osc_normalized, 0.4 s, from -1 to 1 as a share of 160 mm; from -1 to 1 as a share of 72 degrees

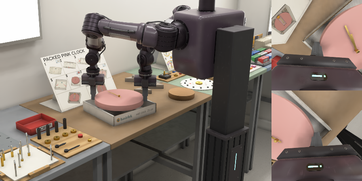R 354 84 79, -1 -1 -100, -68 -73 1, 0. L 537 278 78, 1 1 -100, -68 -73 -1, 0. Base. Camera -1103 1330 802, 73 -59 -33, -63 -78 1

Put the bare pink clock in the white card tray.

[-0.001, -0.006, -0.211, -0.001, 0.001, 0.004, 0.99, -0.002, -0.003, -0.208, 0.000, -0.001, 0.004, 1.00, 0.000, 0.000, 0.000]
